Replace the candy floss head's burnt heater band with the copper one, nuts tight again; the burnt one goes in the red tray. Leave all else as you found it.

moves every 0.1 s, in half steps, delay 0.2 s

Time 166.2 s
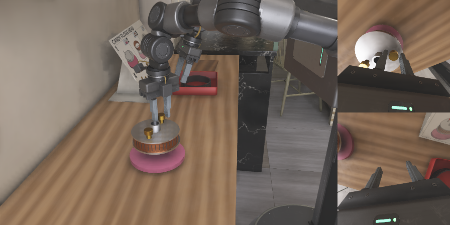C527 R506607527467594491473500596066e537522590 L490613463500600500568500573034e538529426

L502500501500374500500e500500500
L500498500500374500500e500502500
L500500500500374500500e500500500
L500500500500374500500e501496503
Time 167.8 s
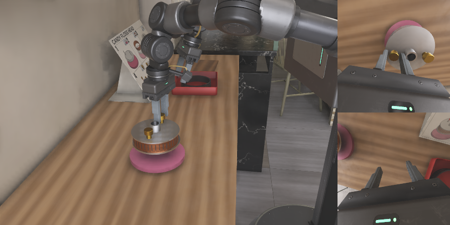C527 R506606527467594491473500596066e537522590 L490613463500600500481500402029e538529426

hold
L500500500500502500500
L500500500500540500500
L500500500500588500500e507478507
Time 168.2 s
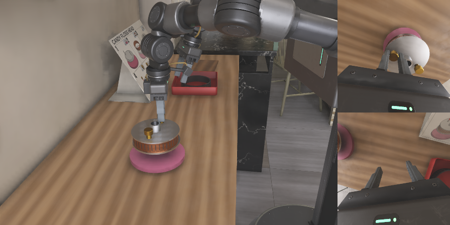C527 R506607527467594491473500596066e537522590 L490613463500600500497500400024e537530426

L500500500500618500500
L500500500500626500500
L499500502500626500500
L499500502500624500500e507488504
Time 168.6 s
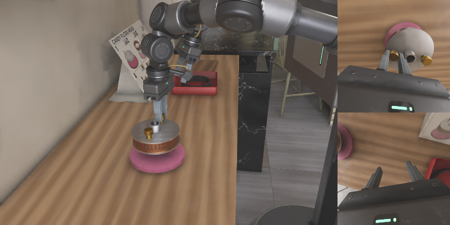C527 R506606527467594491473500596066e537522590 L490613463500600500438500421024e539525428

L501500503502626501500e502494501
L501500503502626501500e501498498
L502500501502626501500e499500497
L502500501502628501500e498504496
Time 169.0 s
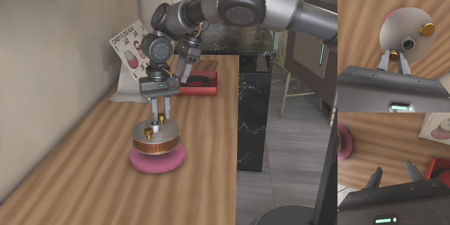C527 R506607527467594491473500596066e537522590 L489613463500600500400500509024e540523429

L503500502502626501500e498502496
L503500502502626501500e499500497
L503500502502628501500e499500497
L503500502502626501500e499502494
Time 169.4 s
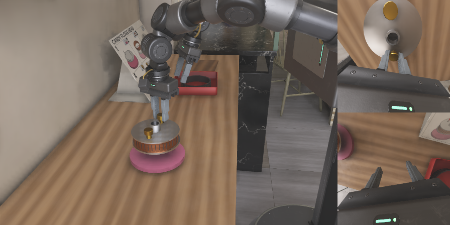C527 R506607527467594491473500596066e537522590 L489613463500600500446500584024e540523429

L504500500502624501500e499500494
L504500500500626500500e500500496
L504500500501626498500e499502497
L503500499501624498500e499502497
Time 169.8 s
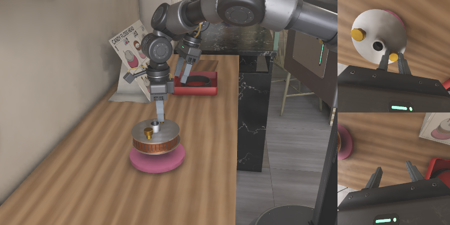C527 R506607528467594491473500596066e537522590 L489613463500600500533500594024e540523429

L503500499500624500500e499502497
L503500499500624500500e501500498
L503500499500624500500e501498498
L503500499500626500500e499500497
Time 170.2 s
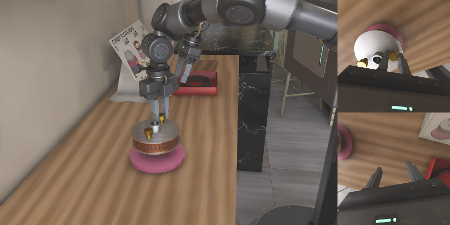C527 R506607528467594491473500596066e537522590 L489614463500600500590500544024e540523429

L501500498500626500500
L501500498500622500500
L501500498500586500500
L501500498500536500500
